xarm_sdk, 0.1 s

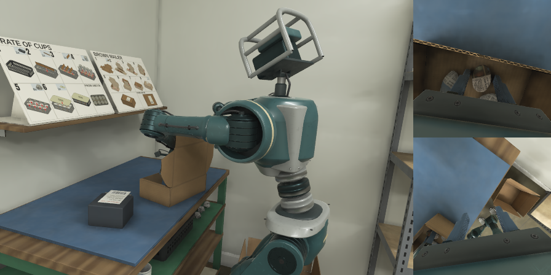R 461 -324 167, 1 0 -100, -53 -85 0, 60. L 503 -8 32, 20 0 -98, 0 -100 0, 53. Base. Camera -321 973 518, 53 -82 -19, -83 -55 6
right.set_servo_cartesian([460.8, -324.5, 167.3, -179.7, -0.3, -31.8])
right.set_gripper_position(465)
left.set_servo_cartesian([503.1, -7.9, 31.8, -179.9, -11.8, -0.2])
left.set_gripper_position(406)
base.move(0.0, 0.0, 0.0)

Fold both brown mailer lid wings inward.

right.set_servo_cartesian([460.8, -324.4, 167.3, -179.7, -0.3, -31.8])
left.set_servo_cartesian([502.9, -7.4, 31.7, -180.0, -11.9, -0.3])
